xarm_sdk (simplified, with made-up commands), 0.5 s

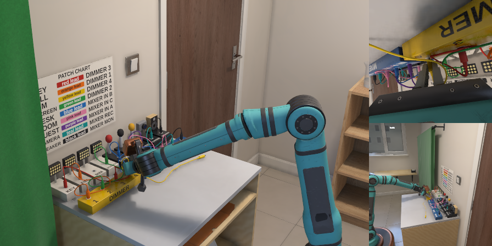R 674 481 63, 85 -4 -52, 4 100 0, 12. Camera -710 1126 949, 76 -50 -41, -54 -84 2
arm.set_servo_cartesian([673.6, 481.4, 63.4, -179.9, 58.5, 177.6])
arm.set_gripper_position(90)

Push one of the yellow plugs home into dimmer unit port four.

arm.set_servo_cartesian([674.1, 481.0, 46.0, -179.8, 58.2, 177.7])
arm.set_gripper_position(0)
